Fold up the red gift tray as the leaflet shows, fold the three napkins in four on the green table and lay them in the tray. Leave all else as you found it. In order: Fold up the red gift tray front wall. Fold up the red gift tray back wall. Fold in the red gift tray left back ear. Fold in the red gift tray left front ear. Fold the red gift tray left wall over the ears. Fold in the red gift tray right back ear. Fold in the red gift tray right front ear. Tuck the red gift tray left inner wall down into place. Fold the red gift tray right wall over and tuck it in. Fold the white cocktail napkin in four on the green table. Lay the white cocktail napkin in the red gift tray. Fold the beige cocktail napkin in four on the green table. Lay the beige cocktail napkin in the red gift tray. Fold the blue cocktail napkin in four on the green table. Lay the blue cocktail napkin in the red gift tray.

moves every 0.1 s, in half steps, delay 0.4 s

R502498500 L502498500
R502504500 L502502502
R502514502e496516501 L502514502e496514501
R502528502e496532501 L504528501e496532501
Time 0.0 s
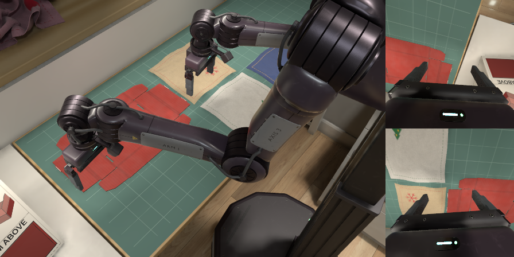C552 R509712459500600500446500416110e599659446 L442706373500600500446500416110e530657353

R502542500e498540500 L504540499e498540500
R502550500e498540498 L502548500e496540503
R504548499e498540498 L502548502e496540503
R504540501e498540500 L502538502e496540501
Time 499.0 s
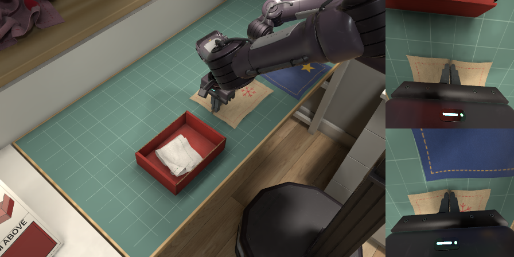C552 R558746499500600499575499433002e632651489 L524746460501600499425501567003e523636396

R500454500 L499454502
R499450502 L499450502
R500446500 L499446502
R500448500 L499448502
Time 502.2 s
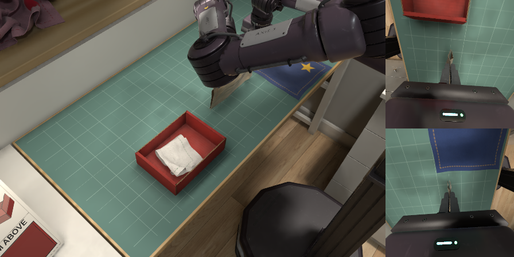C552 R557717499500600499575499433002e626658466 L523717461501600500425501567003e513628391

R519516485511500513500e586506544 L519516485513500514500
R524520481514500517500e600498551 L523520483517500516500
R526522477516500517500 L525524479514500517500
R526522477514500517500 L525522479512500516500
R525520479510498515500 L525520479513500514500
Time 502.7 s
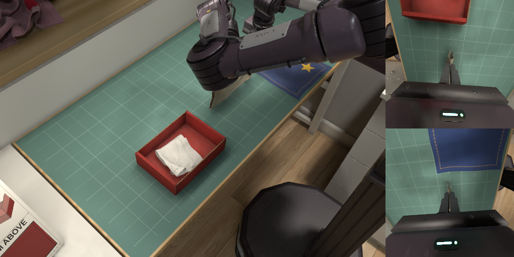C552 R558718499497600503574504433002e633659470 L524719460496600502426496567003e513628389

R525520479511498513500 L526518477512500511500
R524518477511500513500 L527518476512500511500
R524518477510500515500 L526520477511500513500
R524520477510500515500 L526520477513500514500e498496492
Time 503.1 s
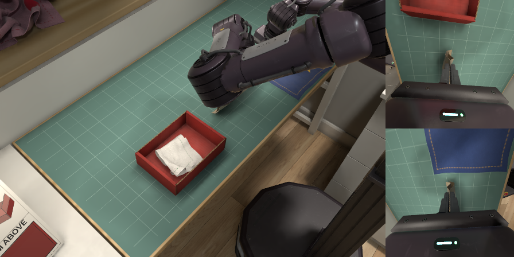C552 R563723494486598514573520434002e655656481 L529724456484598513427480565003e513632380

R525522479511500513500 L527522480513500514500
R525524479512500516500 L524522481513500514500
R524524481514502517500 L524522481513500514500
R524524481513502514500 L522524480513500514500
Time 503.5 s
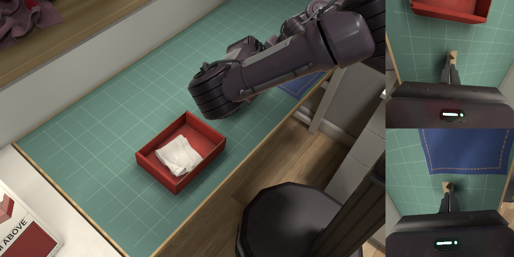C552 R569728489475594523570534438002e667647494 L536729451474594523430466562003e513632373

R524524481513500514500 L522524480513500514500
R523522478513500514500 L522524480513500514500
R523522478511500513500 L522524480511500513500
R523524478509500512500 L523524478512500511500
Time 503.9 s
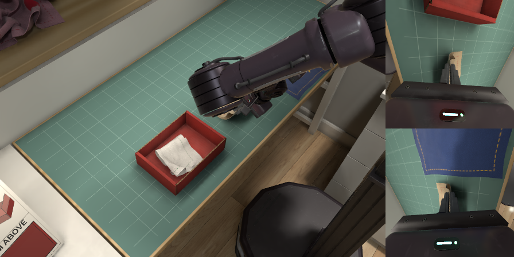C552 R575734485465588532566547441002e666643500 L541734446464588531434453559003e513631377

R522524480509502512500 L523522478510500510500
R518518483509502509500 L518516483507498508500
R514512487506500506500 L514512487506498506500
R506506492503500504500 L508506493503500504500
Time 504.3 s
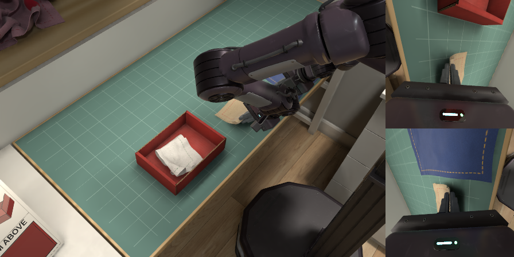C552 R580739480456581539561558446002e663645498 L546740442456581539440441554003e516633388

R502500496 L504502497
hold
hold
hold
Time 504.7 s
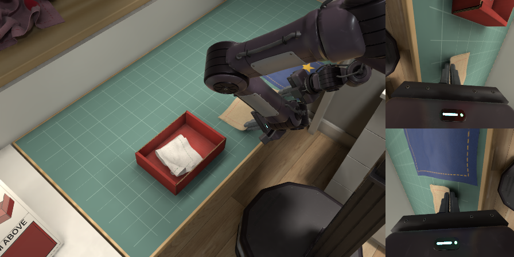C552 R583743477452576543557564449002e662648495 L549743439451576543443435550003e520635393

hold
hold
R500500500
L498498499
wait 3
